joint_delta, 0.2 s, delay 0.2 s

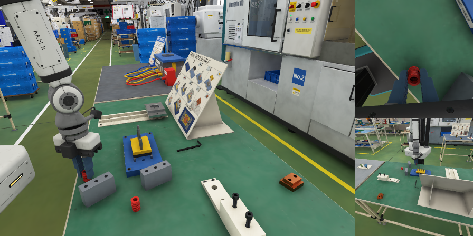R joints -36 26 144 -1 10 -40, 313 181 25, 1 0 -100, 97 -24 0, 18. Torso joints 512. Base. Camera 598 -315 405, -4 91 -40, 100 2 -4

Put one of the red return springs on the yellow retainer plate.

R476426410504662441482
